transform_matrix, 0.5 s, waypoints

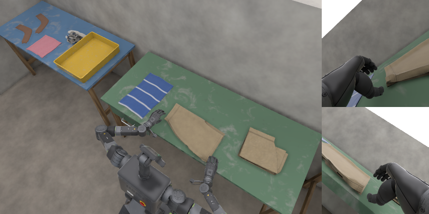R 446 -250 853, 73 22 -65, 62 20 76, 52, tips 15 13 124, 21 80 125, 4 80 125, -12 81 122, -27 83 109. L 557 252 856, 74 -6 -67, -67 6 -74, 53, tips 15 -13 124, 21 -80 125, 4 -81 125, -13 -81 121, -28 -83 110. Base. Camera -171 -379 2458, 42 36 -83, 59 -81 -6
right matrix: -0.297 0.619 0.727 0.446 0.955 0.196 0.223 -0.250 -0.005 0.760 -0.650 0.853; gripper: 0.052; thumb: 0.015 0.013 0.124; index: 0.021 0.080 0.125; middle: 0.004 0.080 0.125; ring: -0.012 0.081 0.122; little: -0.027 0.083 0.109
left matrix: -0.079 -0.668 0.740 0.557 -0.997 0.056 -0.055 0.252 -0.004 -0.742 -0.670 0.856; gripper: 0.053; thumb: 0.015 -0.013 0.124; index: 0.021 -0.080 0.125; middle: 0.004 -0.081 0.125; ring: -0.013 -0.081 0.121; little: -0.028 -0.083 0.110
base: 0.000 0.000 0.000

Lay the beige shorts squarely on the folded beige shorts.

right matrix: -0.263 0.925 0.272 0.474 0.965 0.252 0.076 -0.340 0.002 0.283 -0.959 0.959; little: -0.028 0.082 0.109
left matrix: -0.331 -0.906 0.262 0.565 -0.943 0.319 -0.091 0.333 -0.001 -0.277 -0.961 0.958; thumb: 0.015 -0.012 0.124
